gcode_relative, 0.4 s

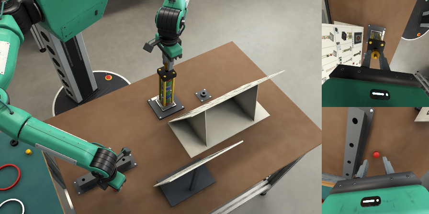R 704 -402 55, 0 0 -100, 98 18 0, 44. L 599 31 271, 0 0 -100, -95 33 0, 24. Camera 1061 -548 1080, -36 42 -83, 76 65 0

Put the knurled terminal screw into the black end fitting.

T2 G91 G1 X-0.2 Y-2.7 Z-3.9 A0.0 B0.0 C0.0 S7.6
